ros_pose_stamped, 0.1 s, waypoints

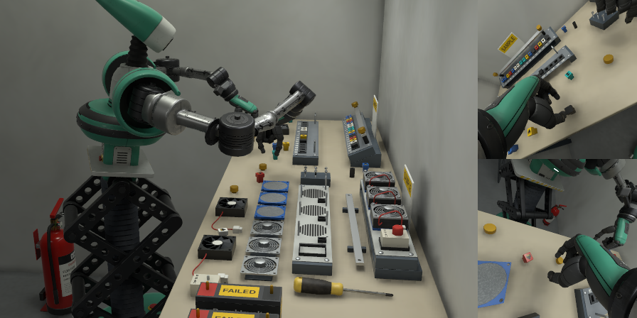R 440 -165 952, 1 2 -100, -64 76 0, 20, tips 15 22 125, 15 72 125, 6 44 74, -10 40 66, -22 39 59. L 444 97 943, 1 0 -100, -91 41 -1, 17, tips 15 -24 124, 15 -69 125, 6 -44 74, -10 -40 66, -22 -39 59. Base. Camera -160 -1863 1509, 27 91 -31, 96 -28 -1
right_pose: {position: {x: 0.4396, y: -0.1650, z: 0.9516}, orientation: {x: -0.343, y: 0.939, z: 0.006, w: 0.010}}
right_gripper: {position: 0.0204}
right_thumb: {thumb_x: 0.0152, thumb_y: 0.0222, thumb_z: 0.1247}
right_index: {index_x: 0.0155, index_y: 0.0716, index_z: 0.1255}
right_middle: {middle_x: 0.0059, middle_y: 0.0436, middle_z: 0.0743}
right_ring: {ring_x: -0.0101, ring_y: 0.0400, ring_z: 0.0660}
right_little: {little_x: -0.0216, little_y: 0.0388, little_z: 0.0592}
left_pose: {position: {x: 0.4439, y: 0.0967, z: 0.9434}, orientation: {x: -0.543, y: 0.840, z: -0.003, w: 0.006}}
left_gripper: {position: 0.0171}
left_thumb: {thumb_x: 0.0147, thumb_y: -0.0243, thumb_z: 0.1239}
left_index: {index_x: 0.0154, index_y: -0.0692, index_z: 0.1253}
left_middle: {middle_x: 0.0062, middle_y: -0.0436, middle_z: 0.0739}
left_ring: {ring_x: -0.0098, ring_y: -0.0404, ring_z: 0.0660}
left_little: {little_x: -0.0217, little_y: -0.0395, little_z: 0.0592}
base: {forward: 0.0000, left: 0.0000, turn_left: 0.000}

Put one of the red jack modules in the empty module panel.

right_pose: {position: {x: 0.4239, y: -0.1762, z: 0.9482}, orientation: {x: -0.505, y: 0.863, z: 0.001, w: 0.003}}
right_gripper: {position: 0.0203}
right_thumb: {thumb_x: 0.0145, thumb_y: 0.0220, thumb_z: 0.1238}
right_index: {index_x: 0.0154, index_y: 0.0713, index_z: 0.1254}
right_middle: {middle_x: 0.0058, middle_y: 0.0431, middle_z: 0.0739}
right_ring: {ring_x: -0.0102, ring_y: 0.0404, ring_z: 0.0661}
right_little: {little_x: -0.0210, little_y: 0.0389, little_z: 0.0581}
left_pose: {position: {x: 0.4442, y: 0.0964, z: 0.9432}, orientation: {x: -0.542, y: 0.840, z: -0.002, w: 0.005}}
left_gripper: {position: 0.0173}
left_thumb: {thumb_x: 0.0148, thumb_y: -0.0242, thumb_z: 0.1239}
left_index: {index_x: 0.0153, index_y: -0.0687, index_z: 0.1252}
left_middle: {middle_x: 0.0061, middle_y: -0.0431, middle_z: 0.0740}
left_ring: {ring_x: -0.0098, ring_y: -0.0405, ring_z: 0.0655}
left_little: {little_x: -0.0209, little_y: -0.0387, little_z: 0.0599}
base: {forward: 0.0000, left: -0.0001, turn_left: 0.001}
